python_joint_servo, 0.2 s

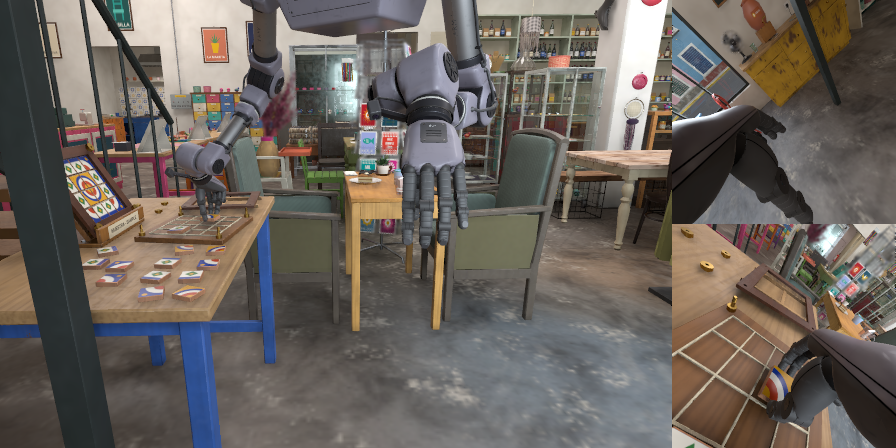R joints -43 34 91 16 -81 158, 8 -558 827, 0 0 -100, -86 -51 0, 43, tips 15 18 124, 23 76 125, 5 76 126, -12 43 56, -28 40 50. L joints -33 -1 133 -19 -67 32, 280 320 1005, 0 0 -100, -86 -50 0, 96, tips 15 12 123, 26 -105 124, 5 -106 125, -16 -106 122, -40 -102 103. Torso joints 641. Base. Camera 783 589 1162, -75 -61 -27, -63 78 -1
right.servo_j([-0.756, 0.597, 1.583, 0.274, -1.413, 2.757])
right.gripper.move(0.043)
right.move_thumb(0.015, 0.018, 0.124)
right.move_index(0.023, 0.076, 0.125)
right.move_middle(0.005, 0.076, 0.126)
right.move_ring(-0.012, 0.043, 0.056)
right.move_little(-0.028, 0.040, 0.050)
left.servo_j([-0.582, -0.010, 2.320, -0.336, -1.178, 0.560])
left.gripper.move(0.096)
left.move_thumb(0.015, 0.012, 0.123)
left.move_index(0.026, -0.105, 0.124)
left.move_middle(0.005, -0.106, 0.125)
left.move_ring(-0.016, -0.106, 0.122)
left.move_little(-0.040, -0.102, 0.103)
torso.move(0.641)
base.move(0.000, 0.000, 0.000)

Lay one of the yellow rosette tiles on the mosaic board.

right.servo_j([-0.752, 0.602, 1.577, 0.279, -1.410, 2.754])
right.gripper.move(0.029)
right.move_thumb(0.016, 0.032, 0.122)
right.move_index(0.022, 0.069, 0.124)
right.move_middle(0.005, 0.068, 0.124)
right.move_ring(-0.012, 0.042, 0.056)
right.move_little(-0.027, 0.040, 0.051)
